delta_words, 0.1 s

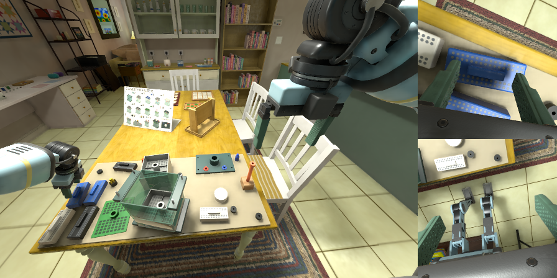R 164 188 231, 0 100 0, 100 0 9, 110. L -593 544 341, -33 94 -8, -26 0 97, 64. Base. Camera 618, 0 62 78, 100 0 0

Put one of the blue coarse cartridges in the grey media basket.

R right 0 L right 1 down 16 away 1 tipnear 1 cw 1 B500500500
